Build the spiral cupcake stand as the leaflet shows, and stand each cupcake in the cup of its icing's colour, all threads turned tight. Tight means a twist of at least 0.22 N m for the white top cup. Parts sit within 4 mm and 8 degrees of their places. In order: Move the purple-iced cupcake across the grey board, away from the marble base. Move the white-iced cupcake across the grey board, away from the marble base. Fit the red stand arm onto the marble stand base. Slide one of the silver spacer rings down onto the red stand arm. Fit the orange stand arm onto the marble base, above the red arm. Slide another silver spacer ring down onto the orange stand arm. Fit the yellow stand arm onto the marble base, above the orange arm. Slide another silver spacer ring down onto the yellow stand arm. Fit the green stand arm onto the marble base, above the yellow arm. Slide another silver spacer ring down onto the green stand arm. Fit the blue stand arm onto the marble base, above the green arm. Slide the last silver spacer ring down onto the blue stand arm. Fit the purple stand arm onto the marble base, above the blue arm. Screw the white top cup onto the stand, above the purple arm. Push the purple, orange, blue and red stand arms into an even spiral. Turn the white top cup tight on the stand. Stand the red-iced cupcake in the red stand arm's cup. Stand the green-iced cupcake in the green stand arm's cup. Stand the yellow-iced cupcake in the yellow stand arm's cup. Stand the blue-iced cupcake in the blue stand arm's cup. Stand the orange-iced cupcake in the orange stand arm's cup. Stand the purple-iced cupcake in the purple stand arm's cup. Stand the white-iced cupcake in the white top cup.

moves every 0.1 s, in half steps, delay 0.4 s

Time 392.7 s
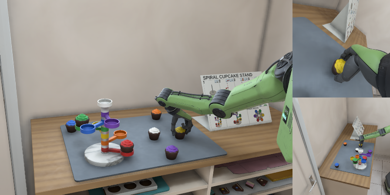C519 R549661575500600500590500544053t515510625i524577626m507578626r490540566e578599512

R499488498500504500500r500500497
R499470498499510498500i500497499m500496499
R501448502501516497500i499495500r500500497
R502434508502518499500r500500497
R503436514501518502500
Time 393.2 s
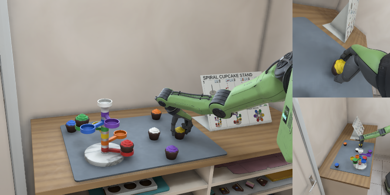C519 R549661575500600500590500544050t515511624i524575625m507576625r490541565e578599512

R504450516499514503500t501506500i500497499r500501498
R505468511
R502486504500502500500
hold
hold
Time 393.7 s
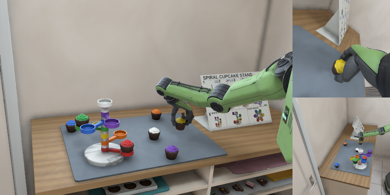C519 R550645578500600500596500529048t515512624i523574626m507575625r490541561e576592516

hold
R500496500
R500484500e500482500
R502466499e500464500
R502452499t500506500i500496500m500496499r500500499e500454500
R501446497e501454502
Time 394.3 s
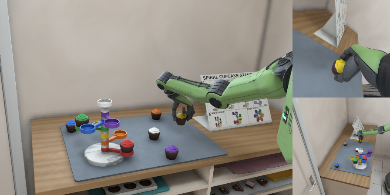C519 R550644578500600500596500529047t515513624i524574625m507575625r490542560e576591516

R500444500e501454502
R500452500e501456502
R500464500e497458499
R499478498e496466497
hold
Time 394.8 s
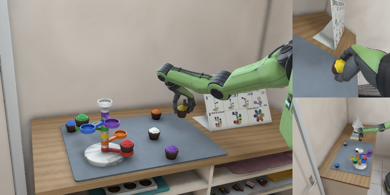C519 R550631578500600500596500529045t515513624i524573625m507574625r490542559e576580517

hold
R500500500
hold
hold
B503500503
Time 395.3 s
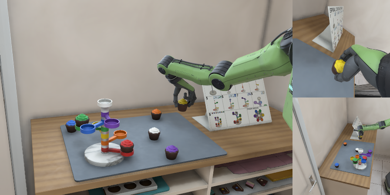C519 R550626578500600500596500529045t515514624i524573625m507574625r490542559e576573516

B513500512
B527501527
B541502544
R483502497 B551503555
B557503558
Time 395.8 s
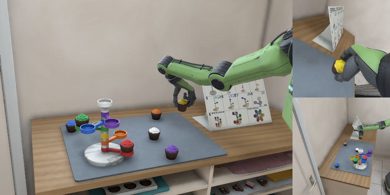C519 R548626578499600500596501529045t515514624i524572625m507574625r490542559e573573516

R495498493 B559504559
B555504556
B547503548
R506498501 B536502534
B522501521
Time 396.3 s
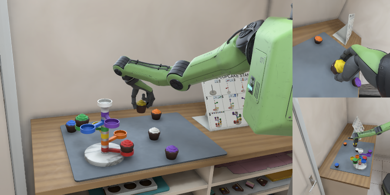C519 R480626562500600500587500549044t515514624i524572625m507573625r490542559e525573508

R509496505 B508501508
R511494506
hold
hold
Rm499498500
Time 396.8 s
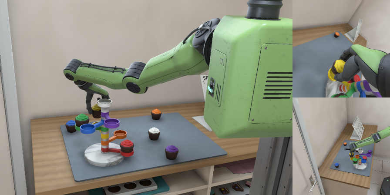C519 R452626549500600500582500557044t515514624i524572625m507573625r490542559e498573499

hold
hold
R504498499
hold
hold
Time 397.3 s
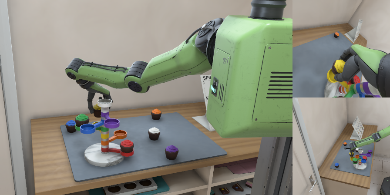C519 R454626551500600500582500557044t515514624i524572625m506573625r490542559e498573499

R501508494500506500500 B500500500
R506516489500514500500
R508518487500516500500
R506516489500514500500
R503510493
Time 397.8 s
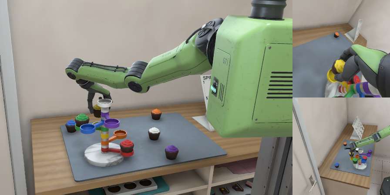C519 R455627550500600500583500555044t515514624i524572625m506573625r490542559e498573499

hold
hold
hold
hold
hold
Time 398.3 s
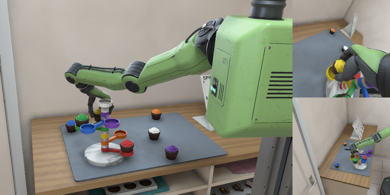C519 R456630548500600500588500547044t515514624i524572625m506573625r490542559e496573498

hold
R500512498500494500500
R500526498500488500500
R500530498500486500500
R500524500500488500500
R500518500500490500500
R500510500500494500500
R500504498
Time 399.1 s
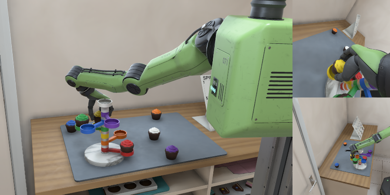C519 R456635548500600500584500554044t515514624i524572625m506573625r490542559e497575497

R500502498500498500500
hold
hold
hold
Rt500503500i499498500m500499500
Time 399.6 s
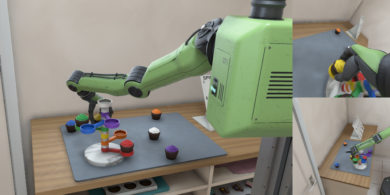C519 R456637548500600500582500558044t515514624i524572625m506573625r490542559e498577497

Rt501500500i500499500m500499500
Rt500498500i500502500m500502500
Rt500497500i500503500m500503500
Rt500496500i500504500m500505500
Rt500493500i500511500m500510500r500500502
R500500500t500488500i500516500m500515500r500499504
Rt500492500r500499505
Rt500496500r500499504
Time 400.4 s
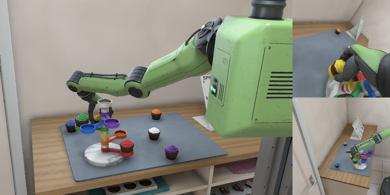C519 R456637548500600500582500558049t515512625i524575626m506576625r490542559e498577497

Rr500500503
R500490500r500500502
R498472500497496496500
R498466500497492496500
R498472502497488496500
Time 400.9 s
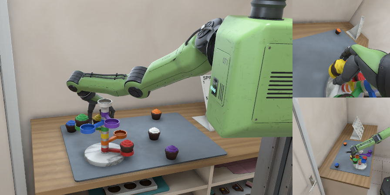C519 R456638548500600500582500558075t515501625i524591626m506591625r490540564e498577497

R499482504497484496500
R497488507497478496500
R497494507500476498500
R497498507502478498500
R497500505500484500500
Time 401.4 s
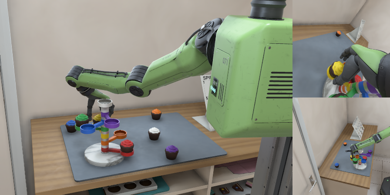C519 R455631548503600498577499563075t515501625i524591626m506591625r490540566e500576498

hold
R498500500
hold
hold
R500494500
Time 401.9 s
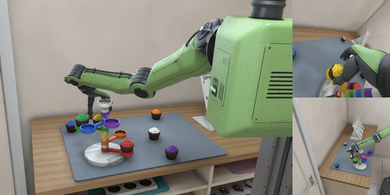C519 R455630550505600499565498576075t515501625i524591626m506591625r490540566e503578500

R500482500e500484500
R502470500e502470500
R502470498e502468500
R502482498500500500500e500482500
hold
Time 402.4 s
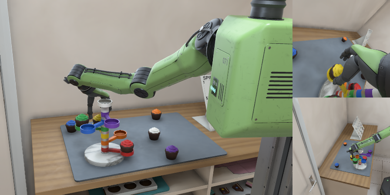C519 R454630550505600499565498576075t515501625i524591626m506591625r490540566e503577500

hold
hold
hold
hold
B503500499
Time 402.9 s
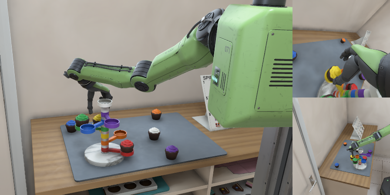C519 R454624550505600499565498576075t515501625i524591626m506591625r490540566e503572500

B510500495
B521500489
B533499482
B543499476
R496502501 B551499473
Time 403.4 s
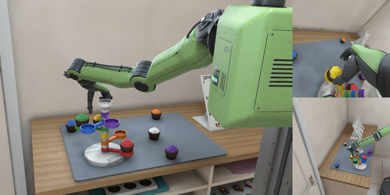C519 R454624550505600499565498576075t515501625i524591626m506591625r490540566e502572500

B558498471
B563498468
B565498468
B566498468
B565498467
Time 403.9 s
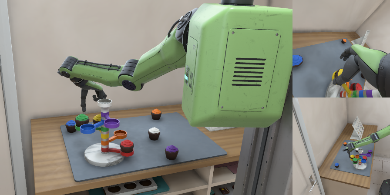C519 R443624558505600498572498570075t515501625i524591626m506591625r490540566e486572504

B562498469
B556498472
B549499476
B540499481
B530499485
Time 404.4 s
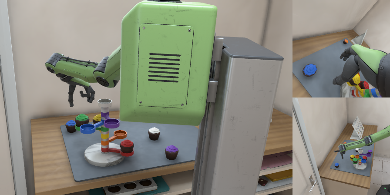C519 R428624569505600498579497561075t515501625i524591626m506591625r490540566e464572511

R503498497 B520499490
B509499497
hold
hold
hold
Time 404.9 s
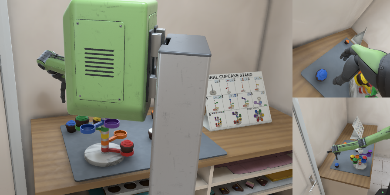C519 R419625578505600497584497555075t515501625i524591626m506591625r490540566e452572516

hold
hold
R495520503500492500500 B500500500
R495540504501480502500
R494560507502472504500
